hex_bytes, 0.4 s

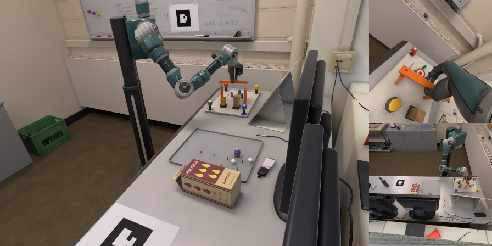R 247 521 1403, 0 100 0, 46 0 89, 17, tips 16 31 125, 24 63 126, 7 63 124, -10 43 56, -22 42 51. Base. Camera 1420, -5 49 87, 99 10 0

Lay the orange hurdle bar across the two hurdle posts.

7F580883882A84C800F988008008008008008007F780F810800800800800800800800800800
